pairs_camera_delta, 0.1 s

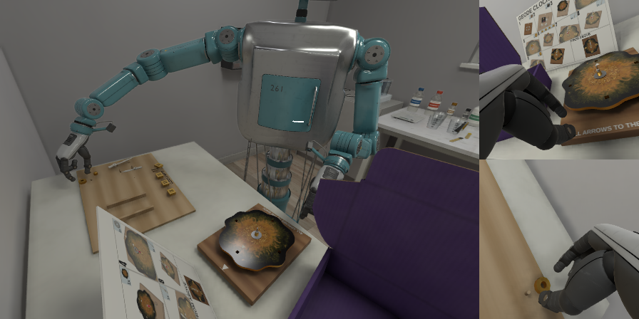R -535 49 754, -5 86 50, -43 44 -79, 20, tips 15 22 124, 15 71 125, 6 44 74. L 171 140 597, -38 86 35, 34 -22 92, 5, tips 15 -32 124, 16 -61 125, 6 -44 75. Base. Camera 1288, 5 -86 -50

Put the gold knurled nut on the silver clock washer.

R: position x=-1 y=+12 z=+7 rotation rx=+0.0 ry=+0.0 rz=+0.1 grip=-1 thumb thumb_x=+0 thumb_y=+0 thumb_z=+0 index index_x=+0 index_y=+0 index_z=+0 middle middle_x=+0 middle_y=+0 middle_z=+0 | L: grip=+1 thumb thumb_x=+0 thumb_y=+0 thumb_z=+0 index index_x=+0 index_y=+0 index_z=+0 middle middle_x=+0 middle_y=+0 middle_z=+0 | base forward=+0 left=+0 turn_left=+0.0
